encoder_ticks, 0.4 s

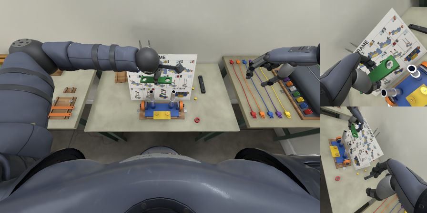R joints 1 68 31 126 95 -91 -8, 380 -351 383, 0 0 -100, 76 65 0, 37, tips 15 21 125, 24 72 126, 7 72 126, -10 40 66, -21 39 59. L joints 86 25 -93 117 47 -86 83, 487 16 261, 0 6 -100, -99 17 1, 32, tips 16 -22 124, 24 -70 125, 7 -70 125, -10 -43 56, -22 -42 51. Torso joints 720. Base. Head 0 63. Camera 113 -1 691, 45 0 -89, 0 -100 0
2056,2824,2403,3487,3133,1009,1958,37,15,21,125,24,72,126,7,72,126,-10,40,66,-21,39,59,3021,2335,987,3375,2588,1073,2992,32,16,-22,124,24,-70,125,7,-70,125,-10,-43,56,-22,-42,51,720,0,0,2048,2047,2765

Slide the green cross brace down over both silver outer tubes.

2055,2822,2402,3488,3131,1010,1958,36,15,20,125,24,72,126,7,72,126,-10,40,66,-21,39,59,2993,2172,881,3395,2451,870,3234,18,18,-48,117,22,-57,121,6,-57,121,-10,-43,56,-22,-42,51,721,0,0,2048,2047,2765
